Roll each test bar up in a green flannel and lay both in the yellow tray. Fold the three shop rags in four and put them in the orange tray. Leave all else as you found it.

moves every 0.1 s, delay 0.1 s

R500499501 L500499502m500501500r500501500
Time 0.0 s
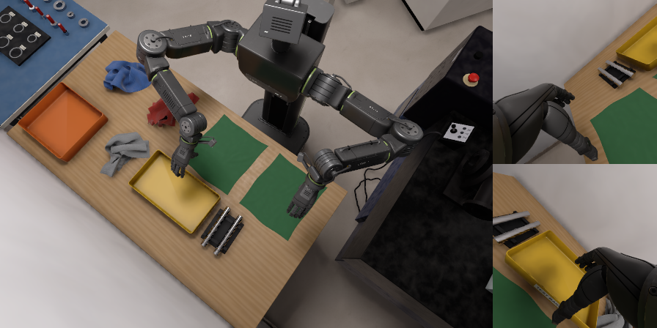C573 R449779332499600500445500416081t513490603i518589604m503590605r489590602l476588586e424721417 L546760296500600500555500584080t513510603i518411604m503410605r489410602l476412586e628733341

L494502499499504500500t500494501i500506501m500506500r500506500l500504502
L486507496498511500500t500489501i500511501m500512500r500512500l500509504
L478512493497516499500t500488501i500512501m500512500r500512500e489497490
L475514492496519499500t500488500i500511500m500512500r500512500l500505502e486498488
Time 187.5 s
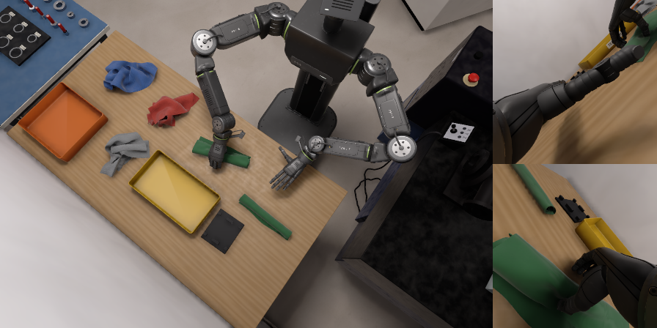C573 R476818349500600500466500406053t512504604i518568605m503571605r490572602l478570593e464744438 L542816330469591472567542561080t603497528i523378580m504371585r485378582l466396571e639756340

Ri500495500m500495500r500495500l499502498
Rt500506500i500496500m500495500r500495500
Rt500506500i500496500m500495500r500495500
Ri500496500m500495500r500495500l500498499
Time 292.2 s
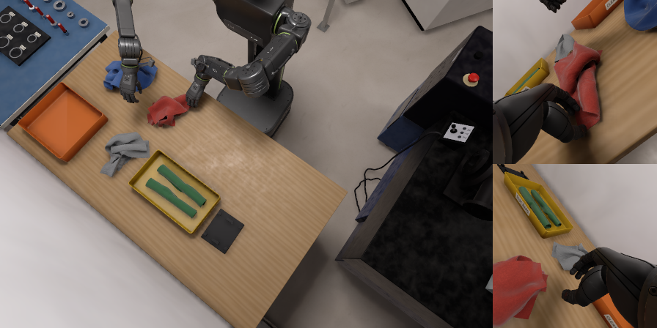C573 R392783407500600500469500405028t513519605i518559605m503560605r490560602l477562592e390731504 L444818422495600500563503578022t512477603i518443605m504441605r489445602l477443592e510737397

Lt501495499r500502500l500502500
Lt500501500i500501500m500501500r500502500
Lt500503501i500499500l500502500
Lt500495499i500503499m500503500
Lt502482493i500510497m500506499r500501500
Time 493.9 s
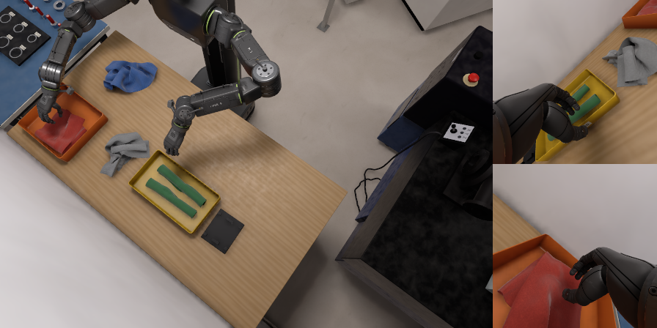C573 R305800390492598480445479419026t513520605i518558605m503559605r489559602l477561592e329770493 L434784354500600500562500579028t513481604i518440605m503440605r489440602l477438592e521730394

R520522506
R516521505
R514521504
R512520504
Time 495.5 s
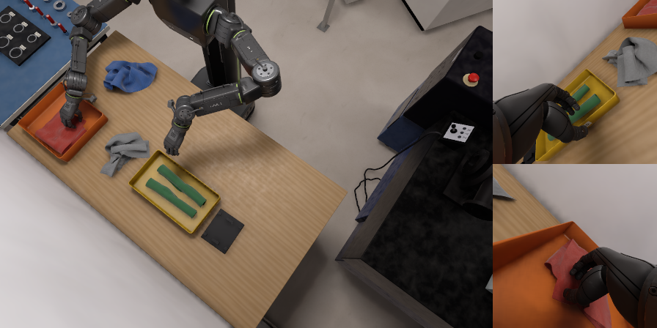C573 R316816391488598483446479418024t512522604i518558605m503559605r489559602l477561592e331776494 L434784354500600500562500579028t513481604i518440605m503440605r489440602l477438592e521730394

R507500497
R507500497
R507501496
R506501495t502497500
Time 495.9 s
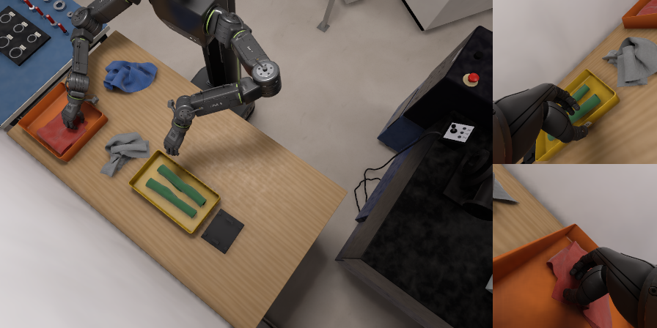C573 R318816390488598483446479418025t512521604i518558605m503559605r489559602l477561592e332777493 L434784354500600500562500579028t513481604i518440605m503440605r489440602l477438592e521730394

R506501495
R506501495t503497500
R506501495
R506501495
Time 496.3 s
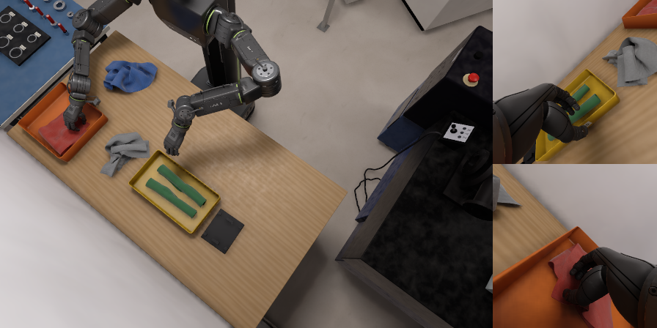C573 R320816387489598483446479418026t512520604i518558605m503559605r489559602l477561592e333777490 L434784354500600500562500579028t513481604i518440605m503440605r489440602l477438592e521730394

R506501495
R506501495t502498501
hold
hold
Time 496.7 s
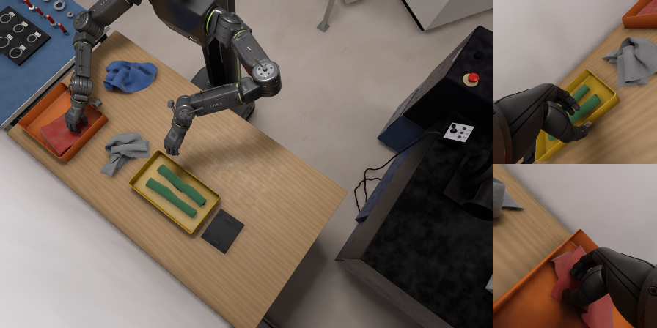C573 R322816385489598483446479418026t513520604i518558605m503559605r489559602l477561592e334777488 L434784354500600500562500579028t513481604i518440605m503440605r489440602l477438592e521730394

hold
hold
R499502500503500498500
R499502499506500496500
R499503499508500495500
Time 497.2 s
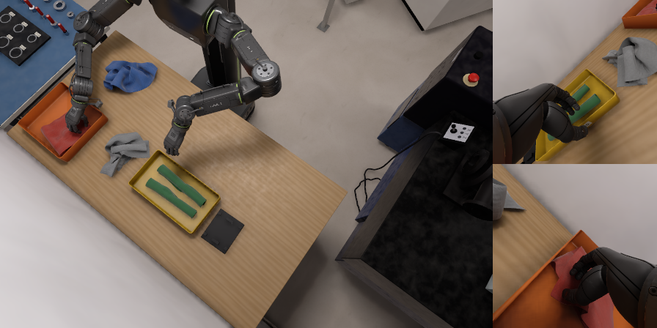C573 R322816385490598485446481418026t513520605i518558605m503559605r489559602l477561592e334777487 L434784354500600500562500579028t513481604i518440605m503440605r489440602l477438592e521730394

R499503499509500494500t501498501
R499503499509500494500
R499503499509500494500
Rt501498500
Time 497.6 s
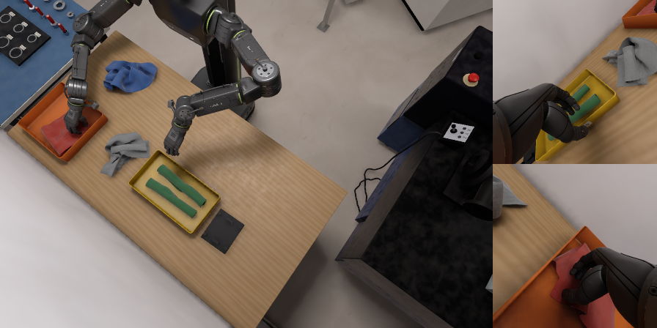C573 R322816385497600495445494417026t513520605i518558605m503559605r489559602l477561592e336774482 L434784354500600500562500579028t513481604i518440605m503440605r489440602l477438592e521730394

R500502501503500498500
hold
hold
hold
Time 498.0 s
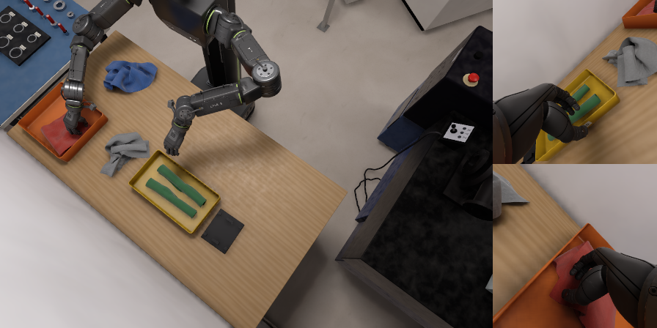C573 R322816385499600499445499417027t513519605i518558605m503559605r489559602l477561592e336774481 L434784354500600500562500579028t513481604i518440605m503440605r489440602l477438592e521730394

Rt500505500i500495500m500495500r500495500l500495500
Rt499506500
Ri500495500m500495500r500495500l500495500
Rt500506500i500494500m500495500r500495500l500495500
Rt500506500m500495500r500495500l500495500
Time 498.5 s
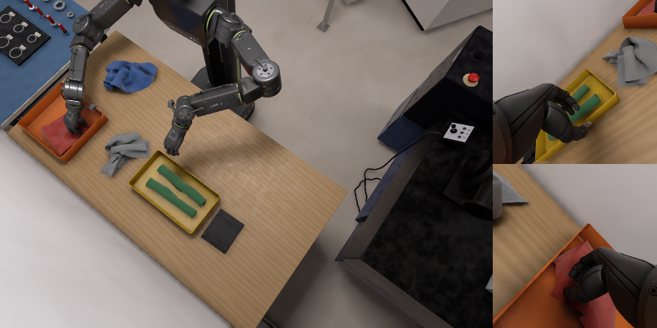C573 R322816385499600499445499417017t512524605i518554606m503553605r489553602l477555592e336774481 L434784354500600500562500579028t513481604i518440605m503440605r489440602l477438592e521730394

Rt500507500i500494500m500495500r500495500l500495500
Rt500507499i500493499m500495500r500495500l500495500
Rt500508499i500492499m500495500r500495500l500495500
Rt500509499i500492499m500494500r500495500l500495500
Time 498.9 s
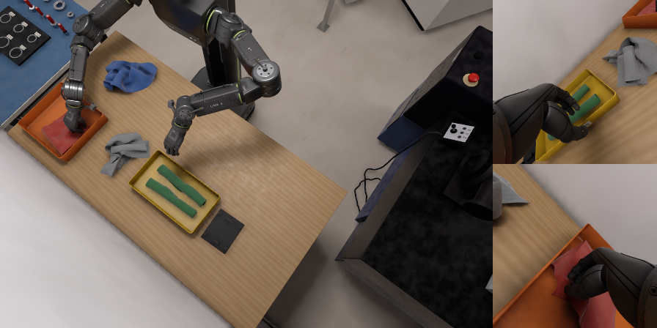C573 R322816385499600499445499417008t512528605i518549606m503548606r489548602l477549592e336774481 L434784354500600500562500579028t513481604i518440605m503440605r489440602l477438592e521730394

Ri500493499m500494499r500495500l500494500
Rt500502499i500498499m500494499r500495500l500494500
Rm500494500r500494500l500495500
Rm500494500
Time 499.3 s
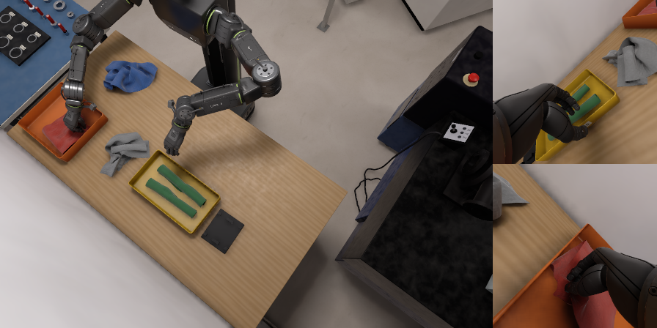C573 R322816385499600499445499417003t512530606i518547606m503543606r489542602l476542592e336774481 L434784354500600500562500579028t513481604i518440605m503440605r489440602l477438592e521730394

Rt502520493i499489496m501497497
Rt504534485i498482493m501494495
Rt506542475i498477489m501491493
hold
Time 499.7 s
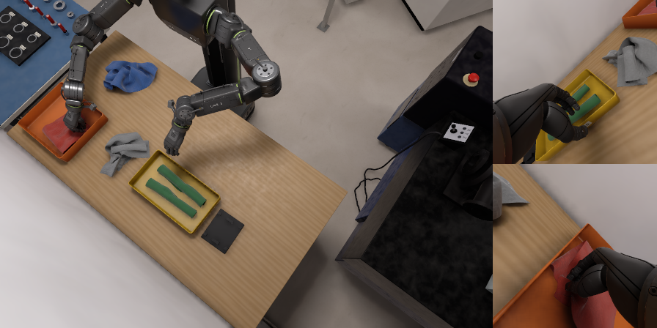C573 R322816385499600499445499417000t513533605i519544606m504544606r489539603l477540592e336774481 L434784354500600500562500579028t513481604i518440605m503440605r489440602l477438592e521730394

hold
hold
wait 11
R500499501
R500495500
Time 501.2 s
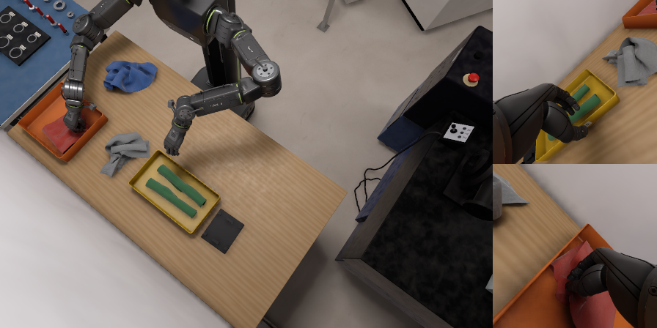C573 R322816385499600499445499417000t513533605i518544606m507544606r489539603l477540592e336774481 L434784354500600500562500579028t513481604i518440605m503440605r489440602l477438592e521730394

R501491499
R501488499
R501486499
R501486499e499491496
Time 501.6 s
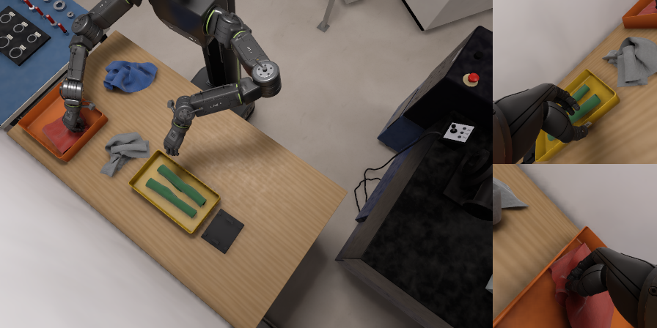C573 R322813384499600499445499417000t514533605i517544606m507544606r489539603l477540592e336773480 L434784353500600500562500579028t513481604i518440605m503440605r489440602l477438592e521730394

R501486498498500497500
R502487497497500495500
R502486496495500493500
R503486495495500492500
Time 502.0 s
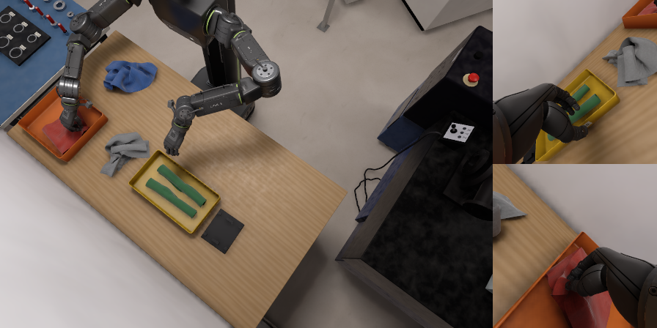C573 R323808382504600496445499417000t514533605i517544606m507544606r489539603l477540592e335770480 L434784354500600500562500579028t513481604i518440605m503440605r489440602l477438592e521730394

R503486495494500492500
R503487496495500492500
R502491498496500494500
hold
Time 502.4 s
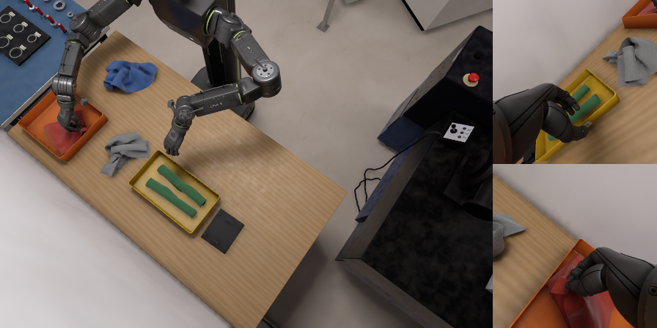C573 R324804380513599490445499417000t514533605i517544606m507544606r489538603l477540592e335770480 L434784354500600500562500579028t513481604i518440605m503440605r489440602l477438592e521730394

hold
hold
R502504500
R503509500499500499500
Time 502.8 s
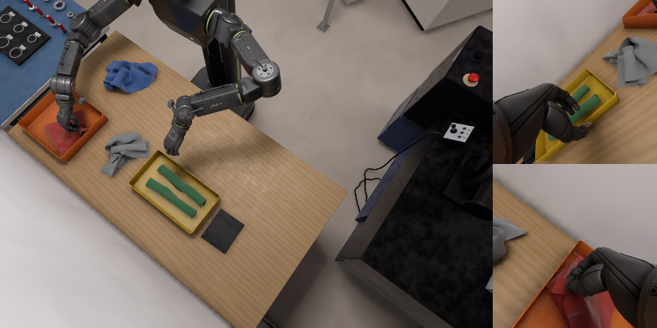C573 R325804380514598490445499417000t514533605i517544606m507544606r489538603l477540592e335770480 L434784354500600500562500579028t513481604i518440605m503440605r489440602l477438592e521730394

R504512499498500498500
R504513499498500498500
R504512500499500498500
R503511501
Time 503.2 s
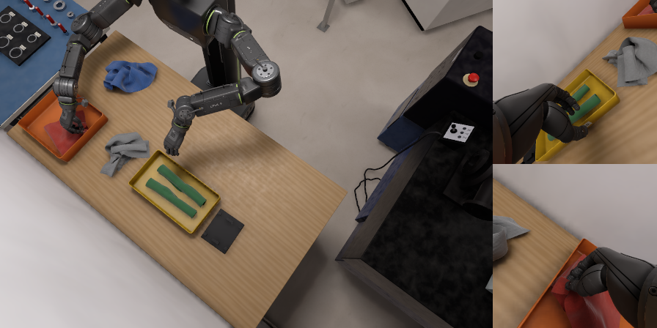C573 R326808379516598488445499417000t514533605i517544606m507544606r489538603l477540592e336772480 L434784354500600500562500579028t513481604i518440605m503440605r489440602l477438592e521730394

R502510502
R502510502
R502510501
R502509501
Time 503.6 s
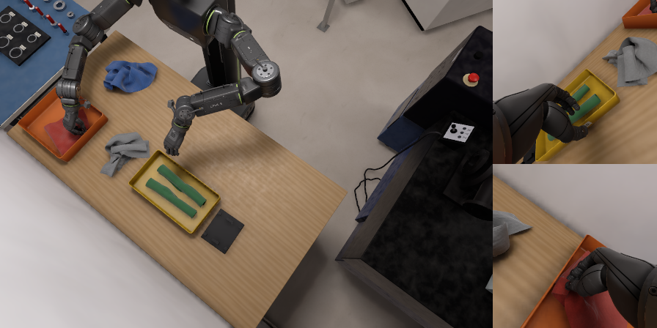C573 R327812380517598488445499417000t514533605i517544606m507544606r489538603l477540592e336774480 L434784354500600500562500579028t513481604i518440605m503440605r489440602l477438592e521730394

R501506501
hold
hold
hold
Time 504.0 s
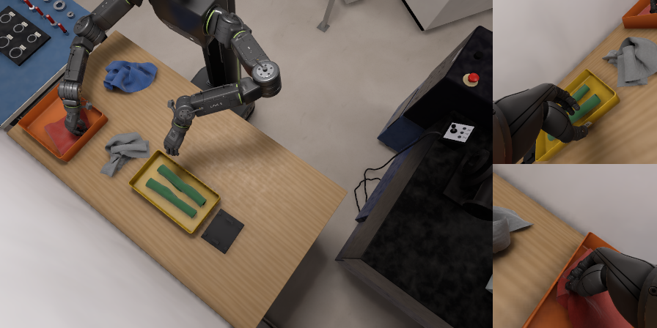C573 R327814379517598488445499417000t514533605i518544606m507544606r489538603l477540592e337775480 L434784354500600500562500579028t513481604i518440605m503440605r489440602l477438592e521730394

Rt505539476i498479489m497489494
Rt503529485i499488494m497494496r500505500l499504501
Rt500506496i500502498m496506499r500510500l498515501
Rt499489499i500508499m497512500r500517500l500518500
Rt500485500i500513500m498513500r500517501l501513499
Rt500483501i500514500m499510500r501510500
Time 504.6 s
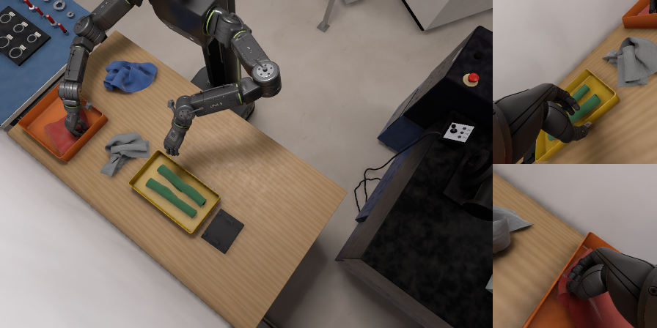C573 R327814379517598488445499417014t513527604i518552605m504555606r489554603l476556592e337775480 L434784354500600500562500579028t513481604i518440605m503440605r489440602l477438592e521730394

Rt500492501i500507501m499504500r501505499l501504499
Rt500498500i500502500m500501500
Rt500501500i500499500
Rl500501500
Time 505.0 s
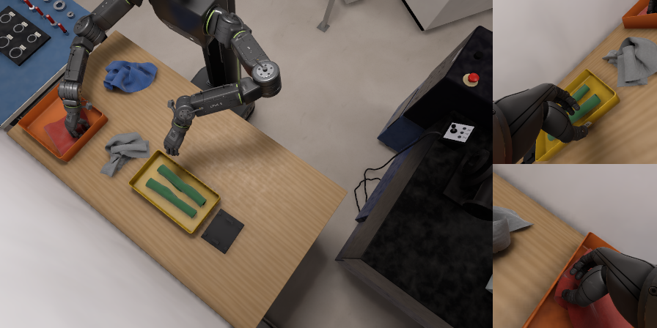C573 R327814379517598488445499417027t513520604i518559605m503559605r490559602l477561592e337775480 L434784354500600500562500579028t513481604i518440605m503440605r489440602l477438592e521730394

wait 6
R500498502
R500493502
R499486502
R498481503
R496478504500500501500
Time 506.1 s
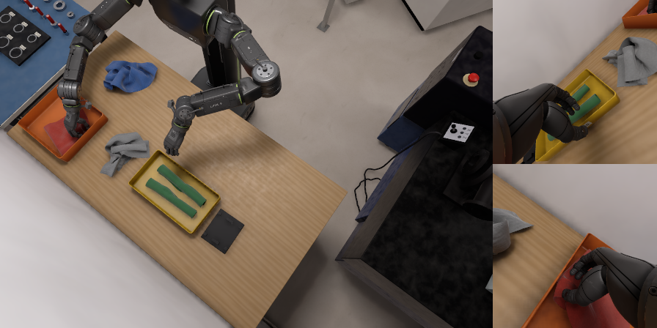C573 R327811380517598488445499417027t513520604i518559605m503559605r490559602l477561592e336774481 L434784354500600500562500579028t513481604i518440605m503440605r489440602l477438592e521730394

R491478508502500503500
R486478513504500506500
R482478517506500508500
R480479518506500509500e492483506
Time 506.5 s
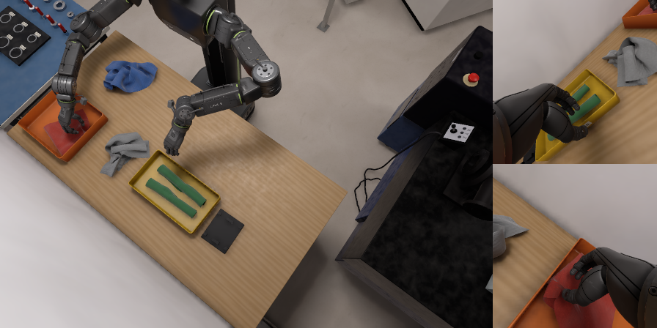C573 R324805382514599490445499417027t513520604i518559605m503559605r490559602l477561592e335771482 L434784354500600500562500579028t513481604i518440605m503440605r489440602l477438592e521730394

R479484519504500508500
R479490519501500507500
R478495519499500506500
R478496519499500506500
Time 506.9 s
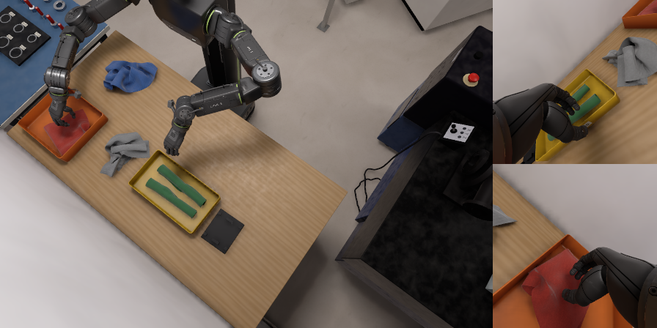C573 R315799389503600494445497417027t513520604i518559605m503559605r490559602l477561592e331766487 L434784354500600500562500579028t513481604i518440605m503440605r489440602l477438592e521730394

R478497519499500506500
R480497518499500505500
R486498513499500504500
hold
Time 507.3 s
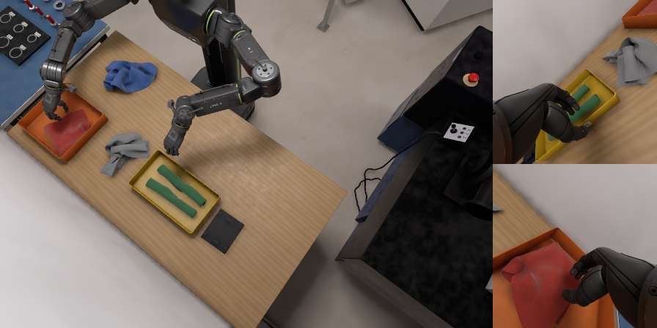C573 R307798395496600493445492417027t513520604i518559605m503559605r490559602l477561592e328766493 L434784354500600500562500579028t513481604i518440605m503440605r489440602l477438592e521730394

hold
hold
hold
R505505507503500498500t500505500i500496500m500495500r500496500l500495500
R509511512505500496500
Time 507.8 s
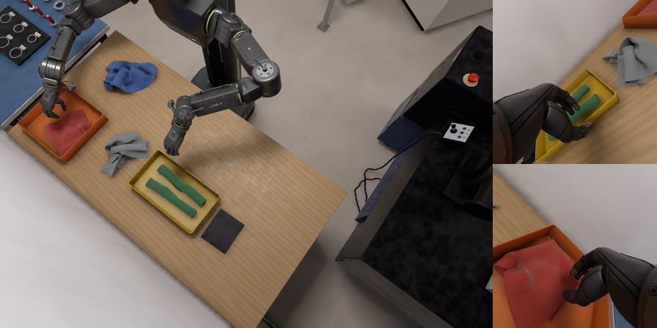C573 R306798396495600493445491417027t513520604i518559605m503559605r490559602l477561592e328766494 L434784354500600500562500579028t513481604i518440605m503440605r489440602l477438592e521730394

R513515515507500495500i500496500m500495500r500496500l500495500
R514515516508500495500t500504500i500496500m500495500r500496500l500495500
R514515516508500495500t500504500i500496500m500495500r500496500l500495500
R514516516508500495500i500495500m500494500r500496500l500495500
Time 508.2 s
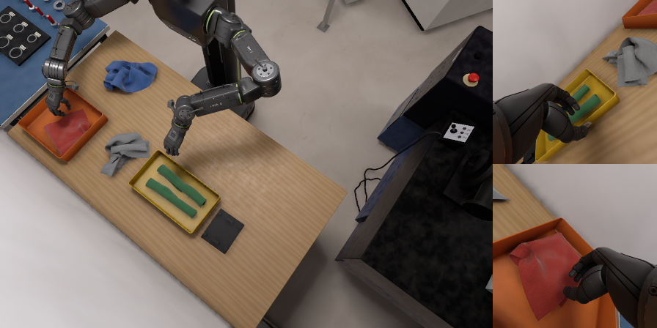C573 R311803401500600501445501417014t513526604i518553605m504552606r490554602l477553592e328768496 L434784354500600500562500579028t513481604i518440605m503440605r489440602l477438592e521730394

R511515513506500496500t499504500i500495500m500494500r500496500l500495500
R508513509t499504500i500495500m500494500r500496500l500495500
R506511507t500504500i500495500m500494500r500496500l500495500
R505511506t500505500i500495500r500496500l500496500
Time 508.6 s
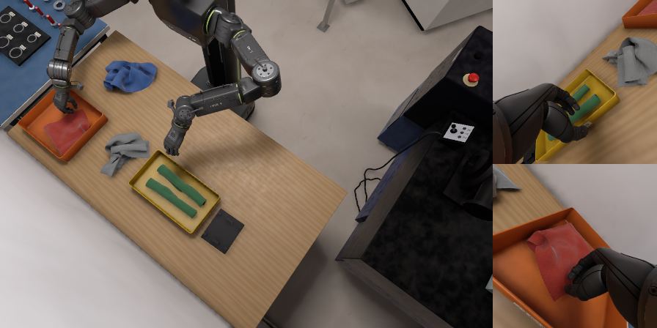C573 R314809405504600507445509417003t512530604i518547605m503545606r490549602l477547592e328770497 L434784354500600500562500579028t513481604i518440605m503440605r489440602l477438592e521730394

R505511506t500505500i500495500r500496500
R504511506t500505500r500496500
R503509504t500505499i500496499m500498499r500496500e500502503
R502507503t502515493i499490496m500496497e500500501
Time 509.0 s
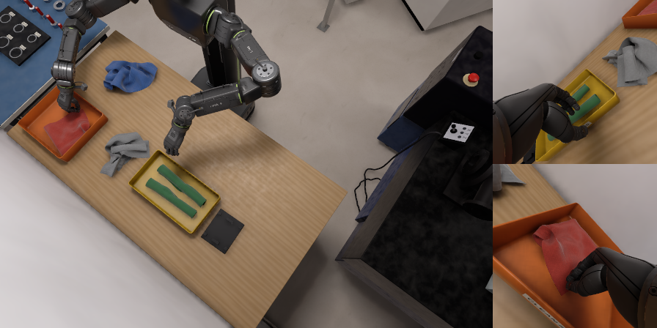C573 R316813407504600508445509417000t512534605i518543606m503542606r490544602l477544592e328771499 L434784354500600500562500579028t513481604i518440605m503440605r489440602l477438592e521730394

R501506501t502514495i499491497m500496498
R501506501t501510496i499493497m500498498
R500506501t501503499i500497499m500499500
R500505501t501502499
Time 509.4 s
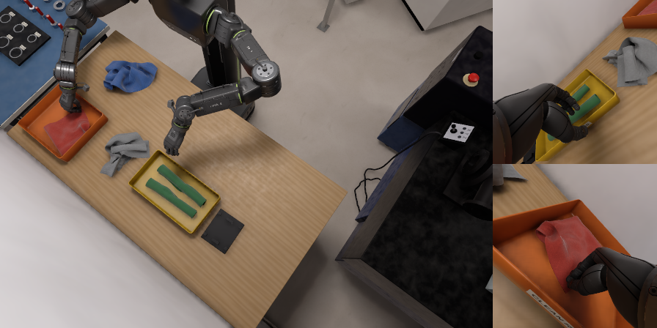C573 R316815407505600508445509417000t512537604i518543606m503541605r490542602l477544592e328771499 L434784354500600500562500579028t513481604i518440605m503440605r489440602l477438592e521730394

R498503503499499500500
R496501505500498500500
R494499507500497500500t501504499i499496499m500496500r500496500l500497500
R493499507500497500500t502517493i498489496m501493498l500496500
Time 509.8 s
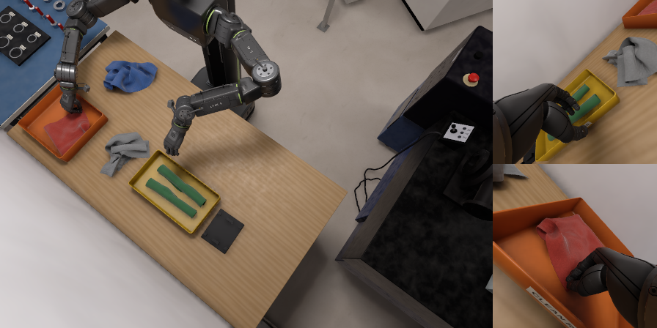C573 R315816408504600508446509416000t512535604i518543606m503541605r490542602l477544592e328772501 L434784354500600500562500579028t513481604i518440605m503440605r489440602l477438592e521730394

R493499507500497500500t505530483i498482491m501490495l500496500
R493500507500497500500t506536476i498478488m502489492r500499500
R493500507t507535477
R493500507500497500500t504524487i499485493m500495496r500503500l500501500
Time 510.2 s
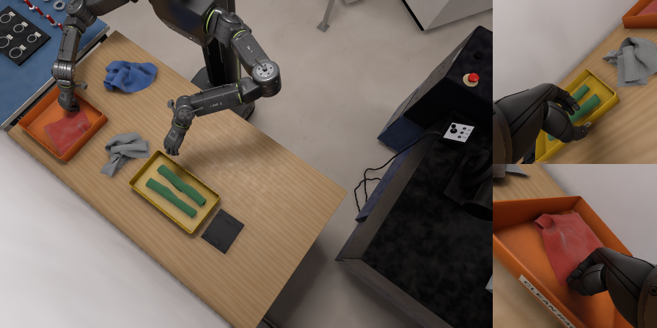C573 R313816409504600508449509414000t512539603i517541605m504539606r490538602l477540592e327771502 L434784354500600500562500579028t513481604i518440605m503440605r489440602l477438592e521730394

R493499507t503511494i500493497m500498498r500504500l500504500
R493499507500497500500t502506497i501496499m500499499
R493499506500497500500t501504497i500497499
R492499505500496500500t500497500i499501500m500501500
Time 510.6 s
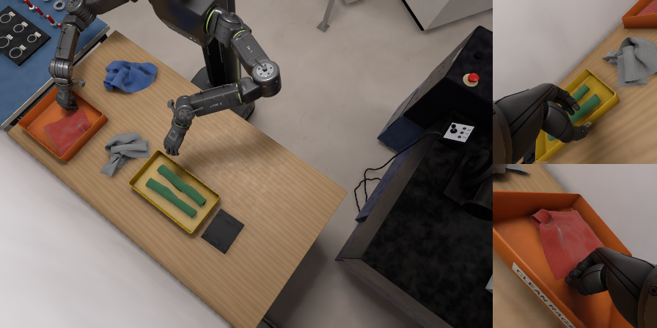C573 R310816412504600508452509413000t512540602i520541605m503541605r490542602l477543592e326771505 L434784354500600500562500579028t513481604i518440605m503440605r489440602l477438592e521730394

R491499504500496500500
R491499504499496500500t500500499
R491499504499496500500t500501499
R491499504500496500500i501501500m500499500
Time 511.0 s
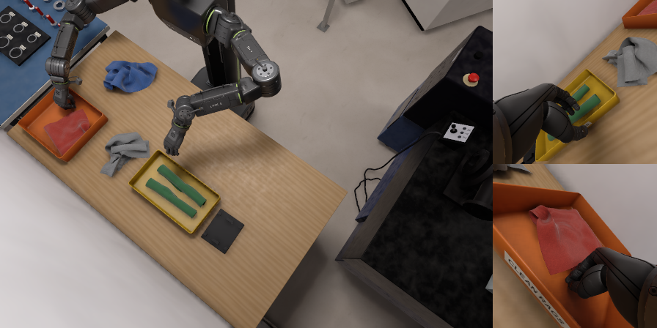C573 R307816413504600508457509410000t511536602i519540605m503542605r490542602l477544592e326771506 L434784354500600500562500579028t513481604i518440605m503440605r489440602l477438592e521730394

R491499504500496500500m500499500
R491499503500496500500
R491500503500496500500
R492500503500496500500
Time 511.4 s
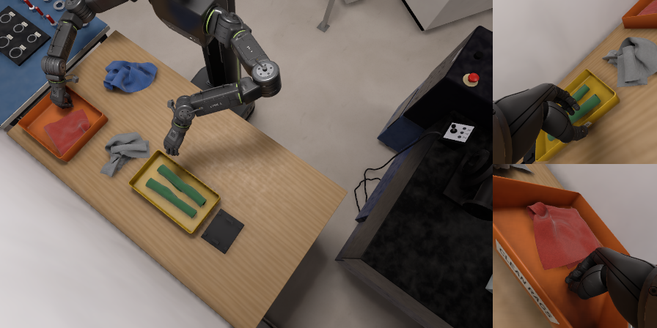C573 R304816414504600508461509409000t511536602i519540605m503542605r490542602l477544592e326770506 L434784354500600500562500579028t513481604i518440605m503440605r489440602l477438592e521730394

R494499503
hold
hold
hold
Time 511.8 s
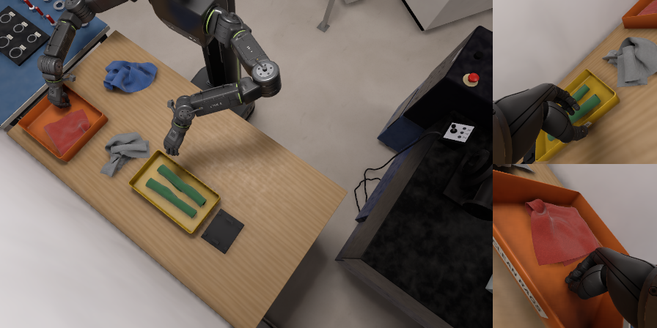C573 R301816415503600508464509407000t511536602i519540605m503542605r490542602l477544592e326770506 L434784354500600500562500579028t513481604i518440605m503440605r489440602l477438592e521730394

hold
R506496498500503500500
R511492495500506500500
R514490493500508500500
R515489493500509501500
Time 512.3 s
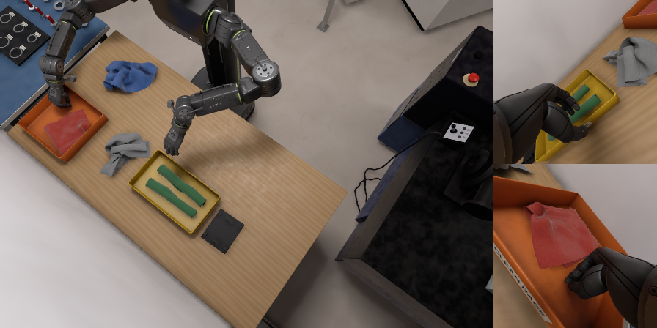C573 R304814413504600508459509409000t511536602i519540605m503542605r490542602l477544592e326770505 L434784354500600500562500579028t513481604i518440605m503440605r489440602l477438592e521730394

R519492491500509500500
R522495489500508500500
R524497487500508500500m500499500
R524499487500508500500e503500485
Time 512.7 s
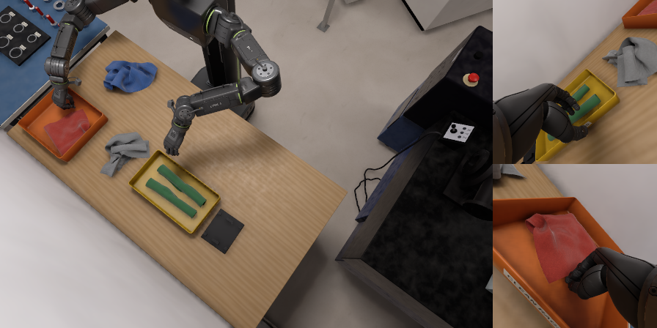C573 R310813410504600508451509413000t511536602i519540605m503542606r490542602l477544592e326770503 L434784354500600500562500579028t513481604i518440605m503440605r489440602l477438592e521730394

R518501490m501499499
R512504493
R507506496
R505507498
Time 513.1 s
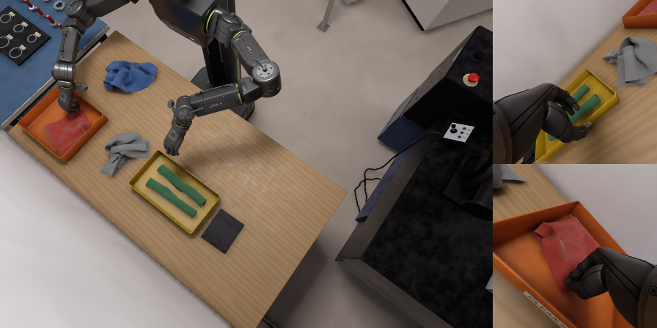C573 R316814406505600508445509417000t511536602i519540605m504542605r490542602l477544592e327770499 L434784354500600500562500579028t513481604i518440605m503440605r489440602l477438592e521730394

R504506499
R503505500
R501504501
R500504501
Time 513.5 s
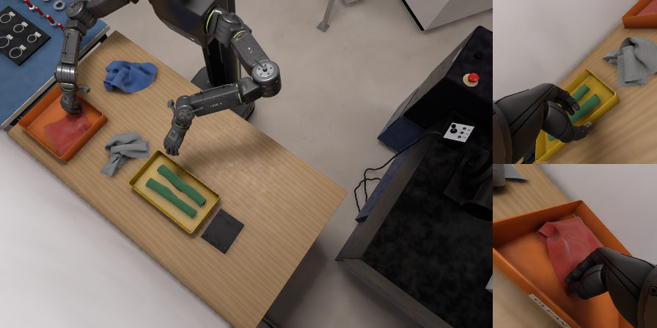C573 R317816406505600508446509417000t511536602i519540605m504542605r490542602l477544592e328771498 L434784354500600500562500579028t513481604i518440605m503440605r489440602l477438592e521730394

R500504501
R501503501
R501502501t501508497i500498499m500494498r500496500l500497500
Rt503521490i498489495m501490496l500496500
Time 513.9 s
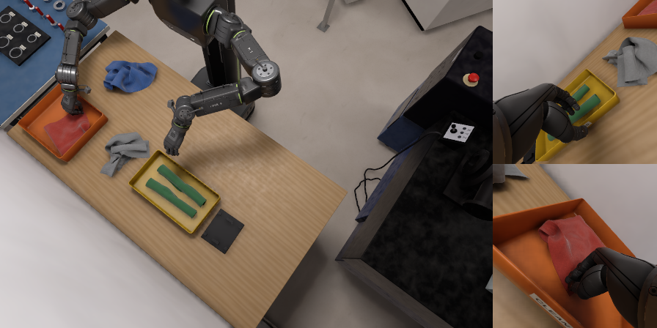C573 R317817406505600508446509417000t511536602i519540605m504542605r490542602l477544592e328772498 L434784354500600500562500579028t513481604i518440605m503440605r489440602l477438592e521730394

Rt506532480i497483491m501487494
Rt507532480i499483490
hold
Rt508531480i500485491m502487493
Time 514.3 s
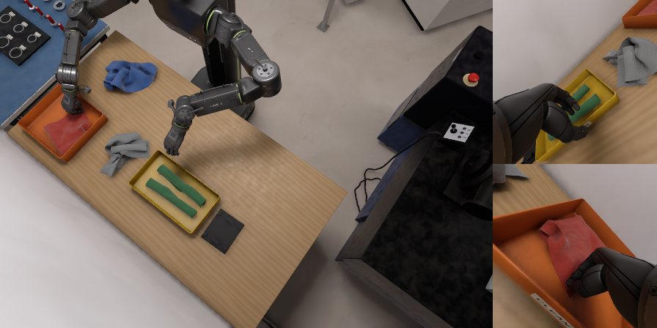C573 R317817406505600508446509417000t510539602i516536603m503541606r490538602l477540592e328772498 L434784354500600500562500579028t513481604i518440605m503440605r489440602l477438592e521730394

hold
R498500502t508531480i499484491
R495500505500499500500
R493501507500498500500
R493501508500497500500i498483490
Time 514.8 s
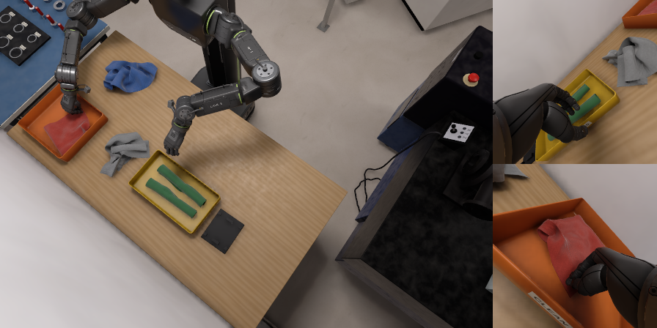C573 R316817407504600508446509416000t511541602i517537604m503541606r490538602l477540592e328772499 L434784354500600500562500579028t513481604i518440605m503440605r489440602l477438592e521730394

R493501508499497500500
R492501508500497500500
R492501508500497500500t507530480
R492500507500497500500
